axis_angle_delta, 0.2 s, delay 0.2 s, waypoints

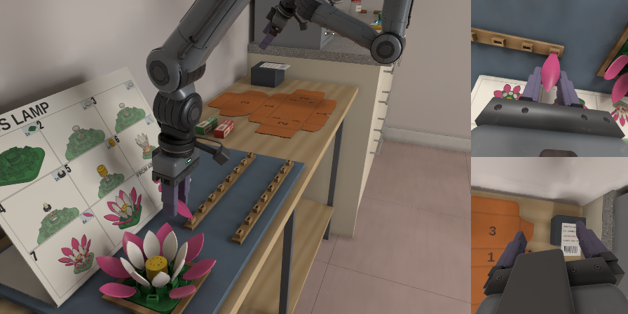R 494 -309 208, 60 -11 -79, 27 -90 33, 94. L 274 582 56, 11 1 -99, -8 100 0, 31. Base. Camera -158 1121 512, 43 -78 -46, -88 -48 0

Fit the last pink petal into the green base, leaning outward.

right position: 0.0 0.0 0.0
left position: -0.1 0.1 2.2; rotation: 0.10 -0.99 0.07 0.4; gripper: 2.9
base: 0.0 0.0 0.0
